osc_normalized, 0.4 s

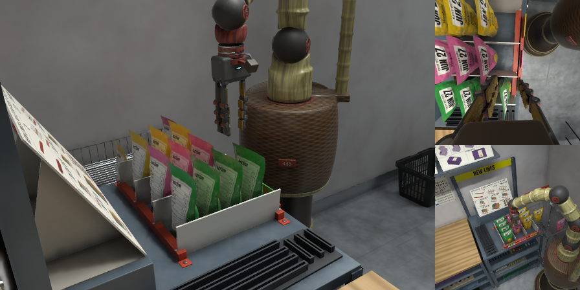R 506 -147 222, 0 1 -100, -71 71 0, 46. Base. Camera 1493 -21 600, -90 -15 -40, -15 99 -3

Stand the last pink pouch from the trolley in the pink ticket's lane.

[-0.591, -0.417, -0.004, -0.001, -0.009, 0.014, 0.31, 0.000, 0.000, 0.000]
